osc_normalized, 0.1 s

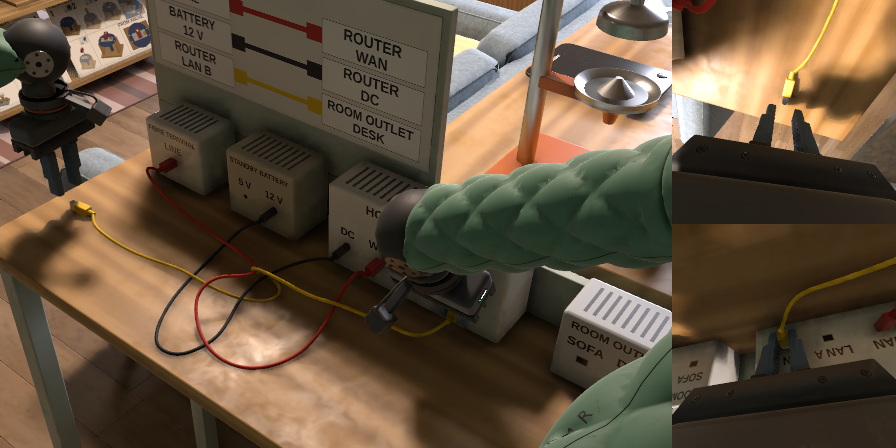R 762 -49 48, 50 0 -87, 0 100 0, 14. L 642 553 47, 0 0 -100, -100 -10 0, 24. Base. Camera 89 -380 721, 64 49 -60, 62 -79 1

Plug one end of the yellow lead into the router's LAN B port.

[0.023, 0.004, 0.001, 0.000, 0.000, 0.000, 1.00, 0.000, 0.000, 0.000, 0.000, 0.000, 0.000, 0.57, 0.000, 0.000, 0.000]
